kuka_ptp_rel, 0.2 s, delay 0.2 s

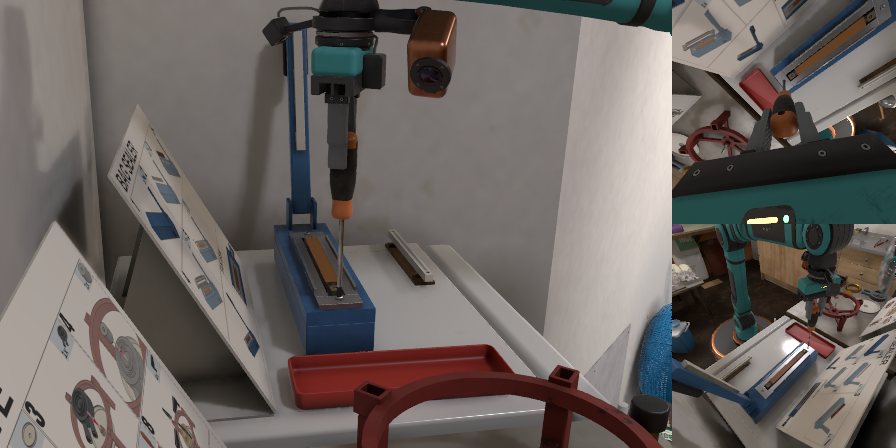R joints 17 6 78 0 96 -165, 686 -196 249, 0 0 -100, -54 -84 0, 31. Camera 975 570 429, -33 -89 -31, -94 34 2

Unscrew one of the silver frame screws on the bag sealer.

PTP_REL {A1 0.11, A2 -0.16, A3 0.10, A4 0.22, A5 -0.23, A6 20.39}
GRIP(21.6)
